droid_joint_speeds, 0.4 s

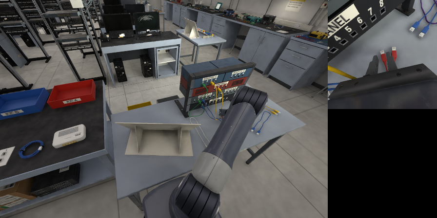R joints 58 67 67 75 22 -97, 491 -537 40, 63 -32 -71, -45 -89 1, 25. Torso joints 525. Base. Head -20 45. Camera 17 124 753, 66 -24 -71, -34 -94 0

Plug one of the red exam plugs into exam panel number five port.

[0.00, 0.02, -0.01, 0.03, -0.01, -0.03, 0.77, 0.000, 0.000, 0.000, 0.000, 0.00, 0.00]
